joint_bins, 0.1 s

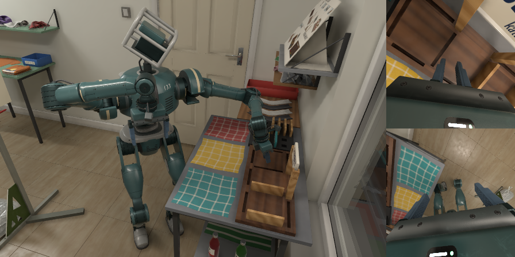R joints 122 32 -94 101 -61 98 -110, 403 -105 1101, 0 0 -100, 0 -100 0, 110. L joints 56 69 -58 106 -121 99 -75, 442 433 873, 10 33 -94, 96 -28 0, 25. Torso joints 342. Base. Camera 1184 -295 1629, -77 36 -52, 41 91 2

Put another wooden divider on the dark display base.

128 128 128 128 128 128 128 255 123 141 130 135 134 126 140 58 128 128 128 128
